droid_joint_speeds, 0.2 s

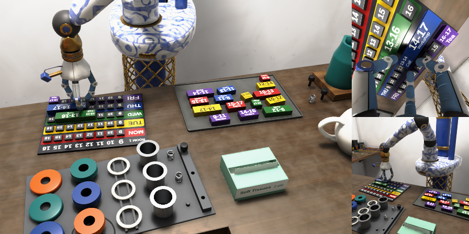R joints -27 58 -63 117 71 53 93, 451 -153 42, 4 -1 -100, -98 -19 -4, 40, tips 0 -39 145, 19 11 147, -19 11 146. Torso joints 495. Base. Camera 1272 171 706, -75 -2 -66, -4 100 1

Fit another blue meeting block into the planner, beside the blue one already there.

[-0.16, -0.09, -0.22, 0.03, -0.14, 0.15, 0.02, 0.72, 0.000, 0.020, 0.011, 0.000, 0.000, 0.000, 0.000, 0.000, 0.000, 0.004, 0.000, 0.000, 0.00]
